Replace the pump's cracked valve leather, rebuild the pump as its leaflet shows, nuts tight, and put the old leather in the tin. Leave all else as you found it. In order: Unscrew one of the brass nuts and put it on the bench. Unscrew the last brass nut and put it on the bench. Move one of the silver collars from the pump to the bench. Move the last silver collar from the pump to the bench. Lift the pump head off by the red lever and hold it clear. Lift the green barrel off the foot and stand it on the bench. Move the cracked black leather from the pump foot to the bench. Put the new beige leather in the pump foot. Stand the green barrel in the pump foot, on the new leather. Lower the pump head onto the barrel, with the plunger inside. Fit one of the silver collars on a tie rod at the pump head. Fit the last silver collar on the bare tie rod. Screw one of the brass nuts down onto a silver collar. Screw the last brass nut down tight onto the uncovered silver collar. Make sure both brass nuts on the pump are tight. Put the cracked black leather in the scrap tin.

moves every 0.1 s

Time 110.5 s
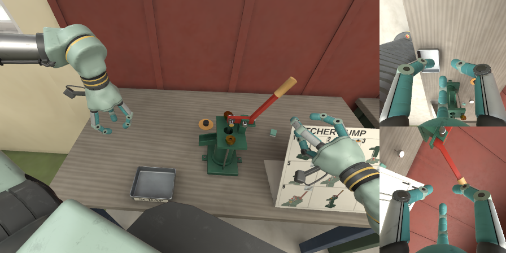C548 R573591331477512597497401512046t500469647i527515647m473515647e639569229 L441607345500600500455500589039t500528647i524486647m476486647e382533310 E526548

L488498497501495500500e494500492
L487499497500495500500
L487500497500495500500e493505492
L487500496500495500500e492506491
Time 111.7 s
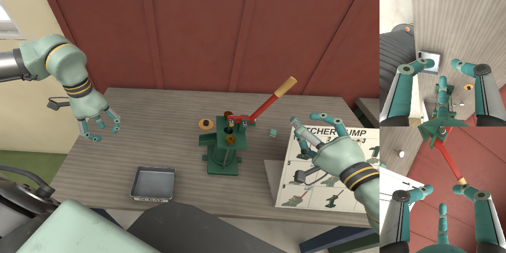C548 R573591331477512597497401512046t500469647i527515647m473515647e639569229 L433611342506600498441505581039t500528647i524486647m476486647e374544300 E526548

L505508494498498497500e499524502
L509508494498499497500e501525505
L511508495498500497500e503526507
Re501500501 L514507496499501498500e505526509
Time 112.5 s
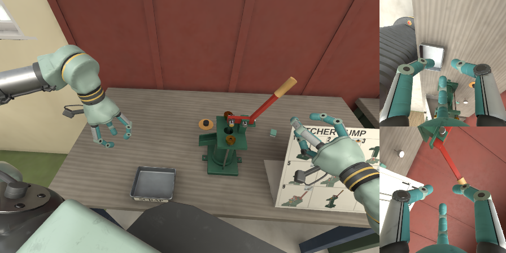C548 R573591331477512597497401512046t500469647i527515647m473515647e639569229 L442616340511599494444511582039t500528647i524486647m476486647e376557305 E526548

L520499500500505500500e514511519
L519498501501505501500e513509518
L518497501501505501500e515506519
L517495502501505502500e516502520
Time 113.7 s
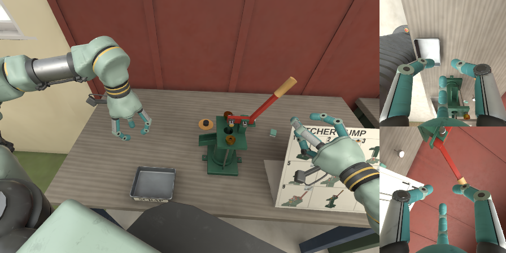C548 R573591331477512597497401512046t500469647i527515647m473515647e639569229 L455612344503600498456503590039t500528647i524486647m476486647e388557320 E526548

L504494502
L502495501501501502500
L501495500501501501500
L501497499
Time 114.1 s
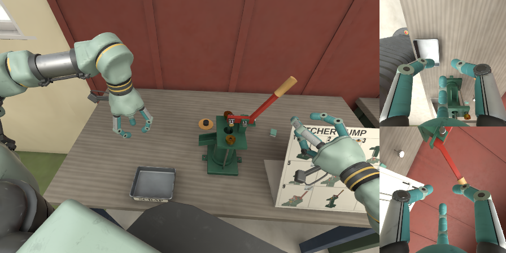C548 R573590331477512597497401512046t500469647i527515647m473515647e639568229 L456610345500600500458500591039t500528647i524486647m476486647e389555321 E526548

L501498499
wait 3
L502498499
L513498498
L527497498
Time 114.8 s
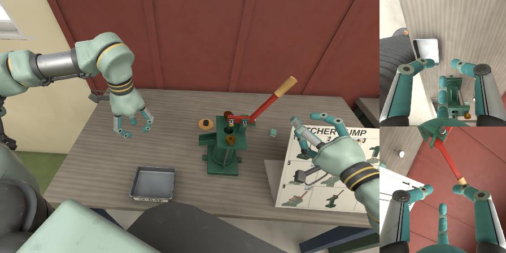C548 R573590331477512597497401512046t500469647i527515647m473515647e639568229 L457610345500600500458500591039t500528647i524486647m476486647e390555322 E526548

L544496498
L555495498
L563494498
L565494498e562499535
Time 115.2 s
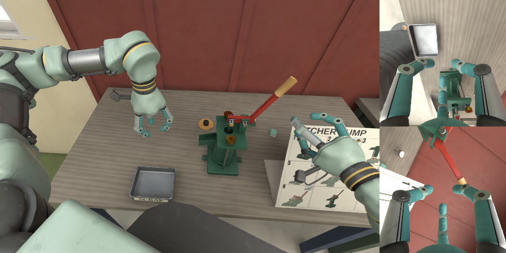C548 R573590331477512597497401512046t500469647i527515647m473515647e639568229 L474609345500600500458500591039t500528647i524486647m476486647e405557333 E526548

L565494497
L564494497
L562495497
L558495497
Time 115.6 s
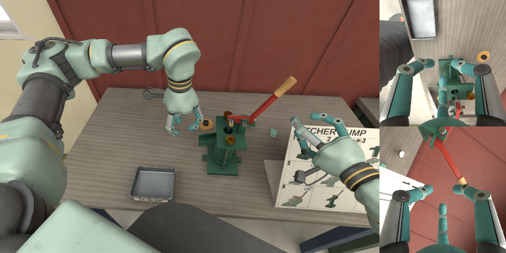C548 R573590331477512597497401512046t500469647i527515647m473515647e638568229 L496608344500600500458500591039t500528647i524486647m476486647e426556343 E526548

L546496498500500500500
L533496498
L518497499
L508498499
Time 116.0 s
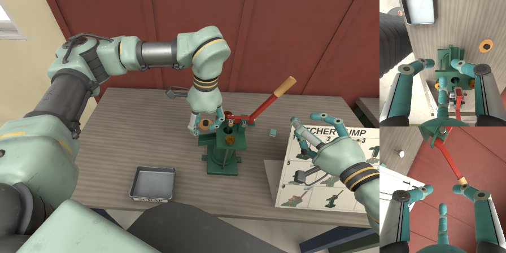C548 R573590331477512597497401512046t500469647i527515647m473515647e638568229 L508607344499600500458500591039t500528647i524486647m476486647e439555346 E526548

hold
hold
hold
hold
hold
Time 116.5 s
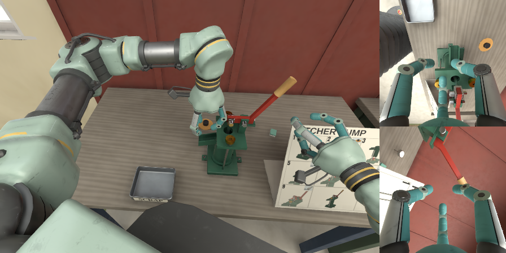C548 R573590331477512597497401512046t500469647i527515647m473515647e638568229 L510607344500600500458500591039t500528647i524486647m476486647e440556346 E526548

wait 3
L499499500
hold
hold
L499499499
hold
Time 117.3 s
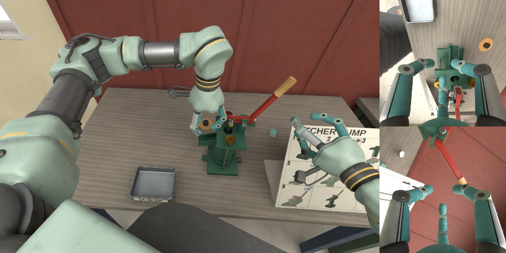C548 R573590331477512597497401512046t500469647i527515647m473515647e638568229 L510607345500600500458500591039t500528647i524486647m476486647e440556346 E526548

L504501496501500499500
L513505493503500498500
L526509488505500497500
L537513485507500496500
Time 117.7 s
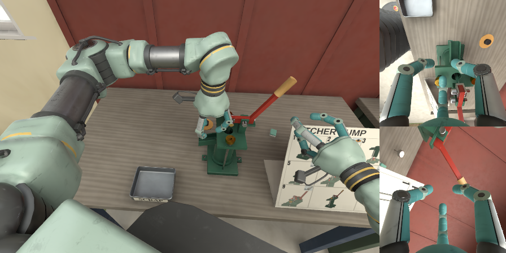C548 R573590331477512597497401512046t500469647i527515647m473515647e639568229 L514608343502600502458498591039t500528647i524486647m476486647e443557346 E526548

L544514485507500496500t500499500m501500500
L546512489
L537511493502502498500
L521511497501504499500
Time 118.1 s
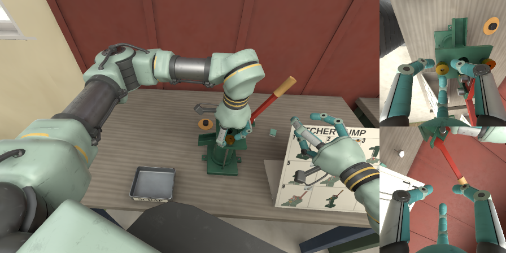C548 R573590331477512597497401512046t500469647i527515647m473515647e638568229 L529614339505600508459494591038t500527647i524486647m476486647e456561347 E526548

L507511498501505499500t500495500i495503500m504502500
L500509499
L498505499t500495500i495503500m504503500
Lt500495500i495503500m504503500
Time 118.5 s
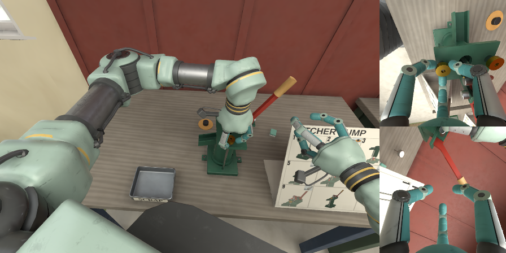C548 R573590331477512597497401512046t500469647i527515647m473515647e638568229 L531617339506599509462494592028t500522647i519489647m480489647e458563346 E526548

L499499500500500500500t500498500i499501500m502501500
Lt500494498i491505496m508504497
Lt500487493i482511489m517510490
L499499499t500479489i473516482m525515483
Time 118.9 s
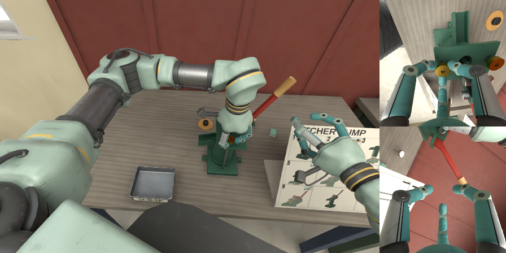C548 R573590331477512597497401512046t500469647i527515647m473515647e638568229 L531617339505599509462494592023t500519646i517490646m483490646e458563346 E526548

hold
Lt500481490m523515485
Li476515484
hold
L498497500
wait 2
L499497500500496499500
L499497500499491499500
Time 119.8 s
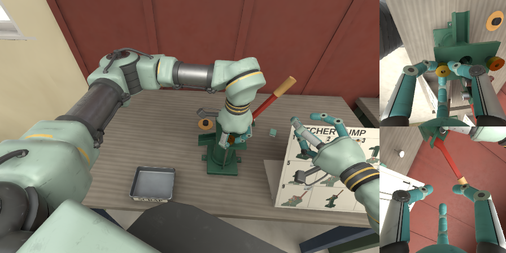C548 R573590331477512597497401512046t500469647i527515647m473515647e638568229 L531617339506599509461494592022t500519646i516490646m484490645e458563346 E526548

L499497500499488499500
L498497500499487499500
L498497499500490499500m521517486
L498497499500492499500
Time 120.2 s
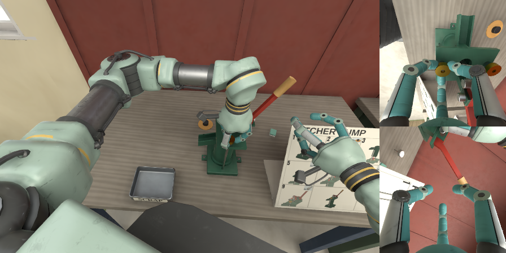C548 R573590331477512597497401512046t500469647i527515647m473515647e638568229 L531617339505599508449495586022t500519646i518492646m485488645e458564346 E526548

L498497499500494499500i473512484m519519486
L498497499500494499500
L498497499500494499500
L498497499500494500500i472511483m518519486
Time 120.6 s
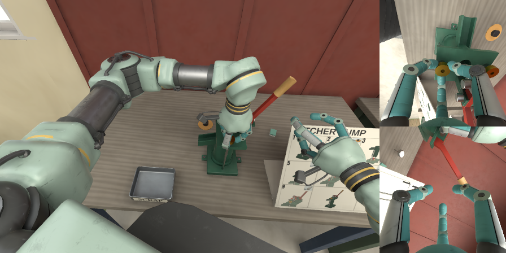C548 R573590331477512597497401512046t500469647i527515647m473515647e638568229 L531617339506599509444496582023t500519646i519493646m485488645e458565346 E526548

L498497499500494500500
L498498499500494500500i471510483m518520486
L497498499500494499500
L497497499500494499500i471508483m517521486
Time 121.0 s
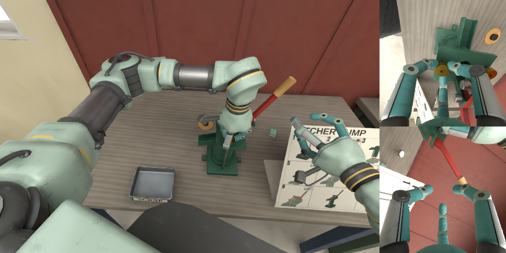C548 R573590331477512597497401512046t500469647i527515647m473515647e638568229 L531617339505599509439496579022t500519646i519493646m484492645e458565346 E526548

L498498498499494499500m519515487
L498498498499494499500
L498498498499494499500
L498498498500494499500
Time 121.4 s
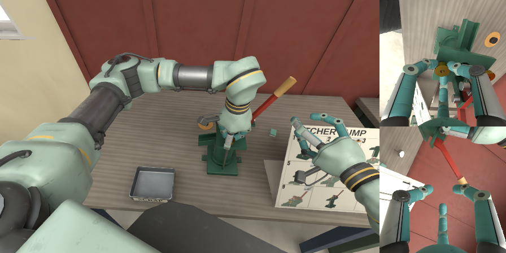C548 R573590331477512597497401512046t500469647i527515647m473515647e638568229 L531617339506599508434498575022t500519646i519493646m483493645e458566346 E526548

L498498498500494500500t501481490i470508483m520513487
L498498498500494500500
L498498498500494500500
L498498498500494499500
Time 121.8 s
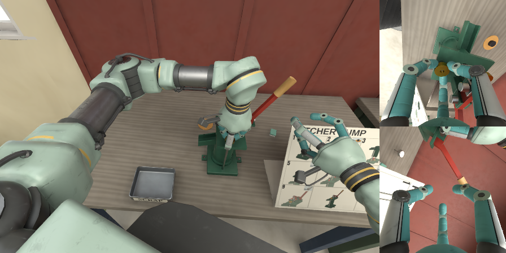C548 R573590331477512597497401512046t500469647i527515647m473515647e638568229 L531617340505599509430498571022t500518645i519493646m484492645e458566346 E526548

L498498498500494499500
L498498498500494499500t501482490i469507482m520513487
L498498498499494499500
L499498498499494499500
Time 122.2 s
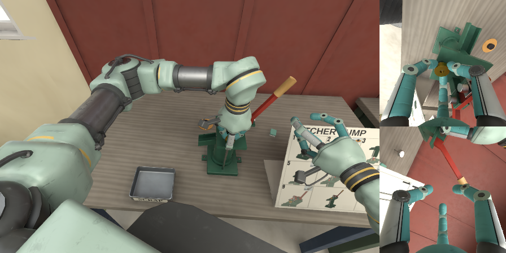C548 R573590331477512597497401512046t500469647i527515647m473515647e638568229 L531617340506599509425499567022t500518645i519492646m483492645e458567345 E526548

L499498498499494500500
L499498498500494500500
L499498498500494500500t501483491i469508482m521512487
L499498498500494499500
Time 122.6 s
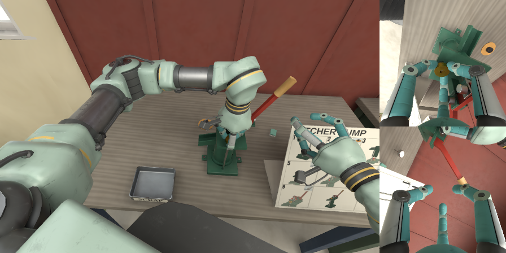C548 R573590331477512597497401512046t500469647i527515647m473515647e638568229 L531617340505600508421499562022t500518645i518490646m483494645e459567345 E526548

L499497498500494499500t501483491m522510487
L499497498500494499500
L500497498500495499500t501483491i472513482m525507486
L501497499500495499500
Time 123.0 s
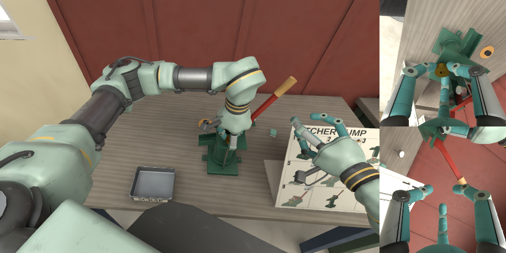C548 R573590331477512597497401512046t500469647i527515647m473515647e638568229 L530617339505600508418500557022t500517645i514487646m481495645e459568345 E526548

Lt501484492i474516482m527506486
hold
Lt501484492i474517482m527505486
hold
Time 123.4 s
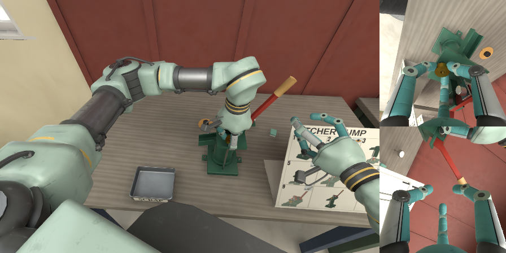C548 R573590331477512597497401512046t500469647i527515647m473515647e638568229 L531617339505599508416500555021t500517645i515488646m481495646e459569345 E526548

L500498499t501484491i474517481m528504485
hold
Lt501486493i478515486m524504488
L500498499501506501500t500494497i490506495m510502496
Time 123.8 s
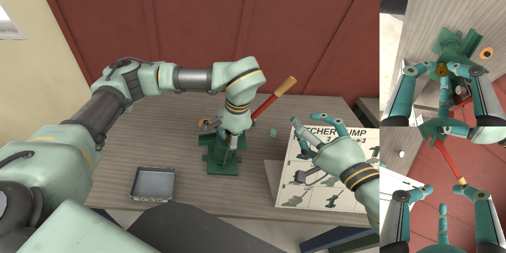C548 R573590331477512597497401512046t500469647i527515647m473515647e638568229 L531617339506599508416500554022t500517645i516488646m481494646e459569345 E526548

L500498498502513503500t500501500i500499500m499500500
L500499498503519504500t500502500i501499500m498499500
L499500498503522504500t500503500i502499500m498498500
L498502498503522504500t500503500i503499500m497497500
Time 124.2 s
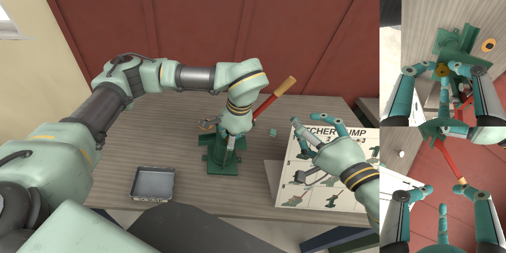C548 R573590331477512597497401512046t500469647i527515647m473515647e638568229 L531617339503599511430495571028t500521645i518486646m478493646e460566346 E526548

L496503499503522505500t500511500i510496500m493492500
L488503506503522505500t500510501i509497500m492491500
L476501514503522505500m495493501
L462498517502516503500m499497501
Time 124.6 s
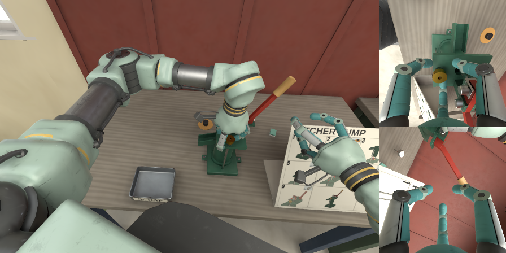C548 R573590331477512597497401512046t500469647i527515647m473515647e638568229 L526618342501599514451488586048t500531646i526484646m470484647e458563346 E526548

L452498511m501499500
L458498492t500501500m505500499
L473499471i501501500m508500498
L503499466m507498499
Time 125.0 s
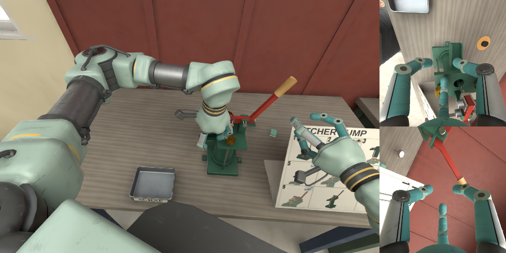C548 R573590331477512597497401512046t500469647i527515647m473515647e639568229 L515618339501599514455488588047t500532646i527484646m472487646e446561346 E526548

L530500476m505496500
L542499496m501498500
L537499511m498499501
L517499521m494500501
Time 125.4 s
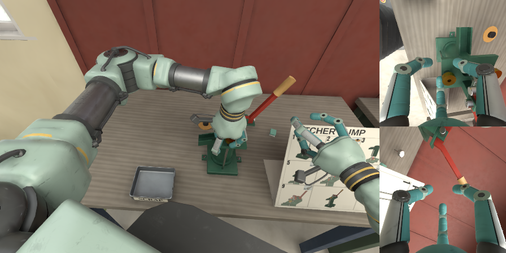C548 R573590331477512597497401512046t500469647i527515647m473515647e638568230 L525618337500599514455488589045t500532646i528484646m479481645e457562347 E526548

L496498525m493500502
L473498522m493506501
L456498514m498509500
L458498493m505511498
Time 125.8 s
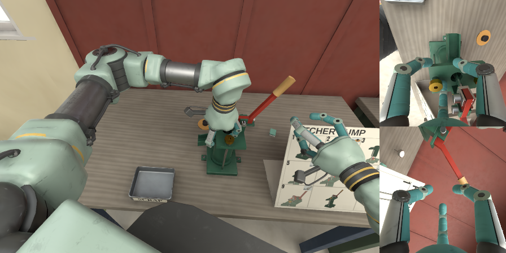C548 R572591331477512597497401512046t500469647i527515647m473515647e637568229 L518618344500599514455488588054t500532646i528484646m462483648e450561346 E526548

L471498472m511508497
L502498466m510505498
L529499476m508499499
L541499495m503499500
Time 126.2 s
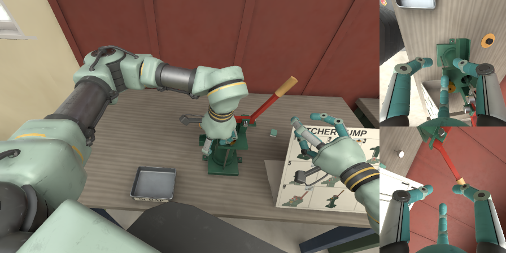C548 R573590331477512597497401512046t500469647i527515647m473515647e639568229 L520617336501599514454488588041t500532646i528484646m480492644e451562347 E526548

L538500510m496495501
L519500522m489494503
L498499528m486496504
L474498525m486500504
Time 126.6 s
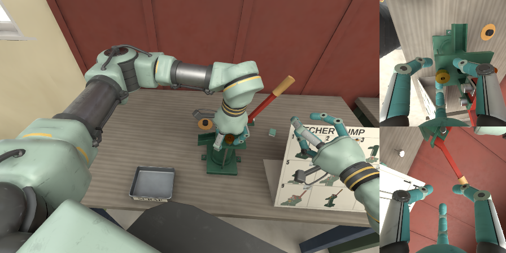C548 R573591332477512597498401512046t500469647i527515647m473515647e637568230 L525617342500599514455488589052t500532646i528484646m471475647e456561347 E526548

L456499516m493505501
L457499494m502509499
L470498472m509510498
L501498465m512507498
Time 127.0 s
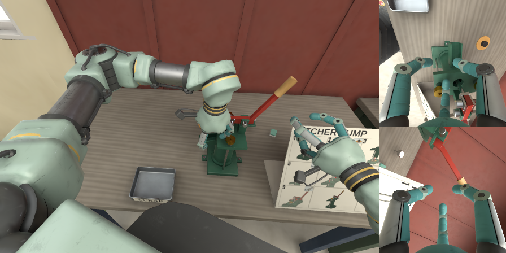C549 R573590331477512597497401512046t500469647i527515647m473515647e639568228 L515617339501599514454488588051t500532646i528484646m465490646e446561346 E526548

L528499474m511500499
L541500493500501501500m508496500
L538501510m501493502
L520501522m491492504
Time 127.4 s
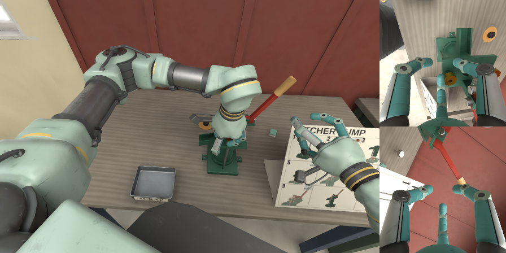C548 R573590332477512597497401512046t500469647i527515647m473515647e638568230 L526617338501599514455488589041t500532646i528484646m486484643e457561348 E526548

L499500528m487495504
L475498525m484499504
L456499517m488506502
L456499495m499512500
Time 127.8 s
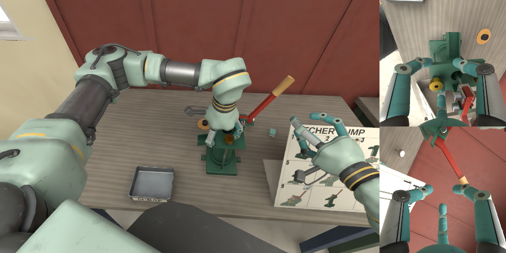C548 R573591331477512597498401512046t500469647i527515647m473515647e637568230 L521617344501599514455488589060t500532646i528484646m459472649e450561347 E526548

L469498473m510515498
L500497465m514510497
L528498474m511505498
L541499494m507502499
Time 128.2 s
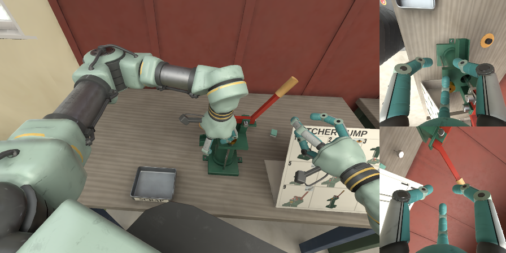C548 R573590331477512597497401512046t500469647i527515647m473515647e640568229 L520617336501599514454488588041t500532646i528484646m479495643e451561347 E526548

L538500510m500497501
L521501522m491492504e515502499
L500500529m483493505e494502500
L477499527m479498506
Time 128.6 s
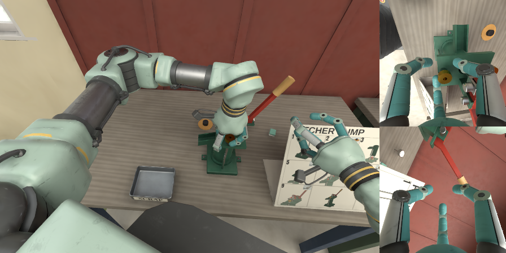C548 R573591332477512597497401512046t500469647i527515647m473515647e638569231 L525617341500599513456488589048t500532646i528484646m484471644e457562348 E526548

L459499520m478506505
L458500501m485517503
L469501480m500528500
L495501474m516536500
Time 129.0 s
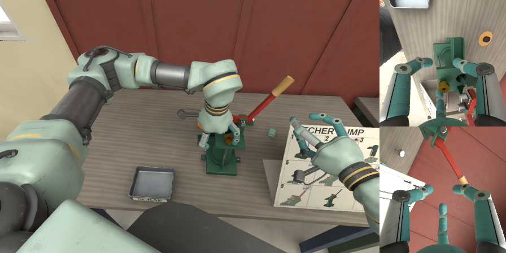C548 R572591332477512597497401512046t500469647i527515647m473515647e637569230 L516617339502599514457488589072t500532646i528484646m444461647e445562347 E526548

L519500482m529538498
L532499499m530534494
L533498513m519525492
L517497523m509518494
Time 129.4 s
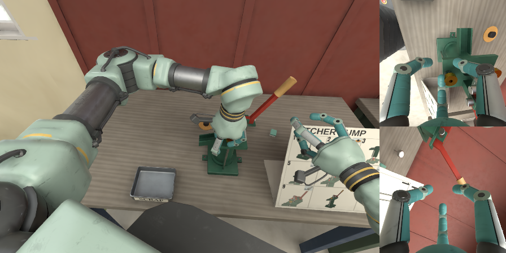C548 R573590331477512597497401512046t500469647i527515647m473515647e639569230 L526617337500599513456488589039t500532646i528484646m487487642e457562347 E526548

L499497529m498514497
L477496528m489514500
L461496523m483518502
L461497506m481525501
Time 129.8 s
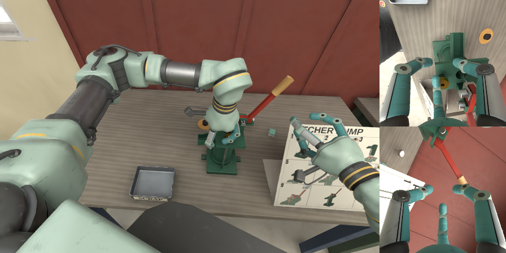C548 R573591332477512597497401512046t500469647i527515647m473515647e637569232 L518616344501599514457488589040t500532646i528484646m487484642e451561349 E526548

L473499486m481526501
L502501473m489500503
L528498477m498487503
L539497492m501485503
